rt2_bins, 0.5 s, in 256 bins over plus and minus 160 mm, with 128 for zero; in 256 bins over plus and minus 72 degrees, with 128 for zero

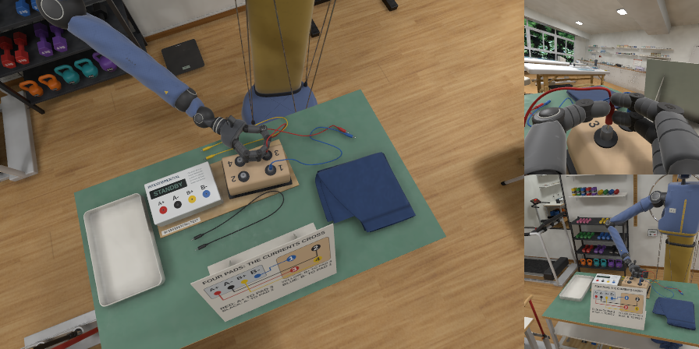R 663 -143 156, 57 82 -1, 82 -56 9, 1, tips 0 -14 158, 15 8 161, -15 11 160. Base. Camera 1032 -166 1047, -30 0 -95, 9 100 -3

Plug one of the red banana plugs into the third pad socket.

0 130 128 136 128 128 128 255 128 128 128 128 128 128 128 128 128 128 128 128
